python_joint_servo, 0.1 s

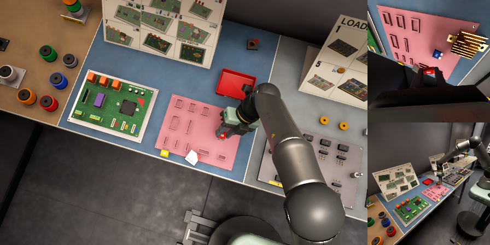R joints -46 37 -21 99 -137 -67 -14, 415 341 76, -38 30 -87, 21 -89 -40, 28. Torso joints 526. Base. Camera 174 403 1048, 23 7 -97, 31 -95 0
arm.servo_j([-0.809, 0.649, -0.369, 1.728, -2.385, -1.163, -0.253])
arm.gripper.move(0.028)
torso.move(0.526)
base.move(0.000, 0.000, 0.000)

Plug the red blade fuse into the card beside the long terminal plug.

arm.servo_j([-0.799, 0.634, -0.271, 1.752, -2.253, -1.037, -0.437])
arm.gripper.move(0.000)
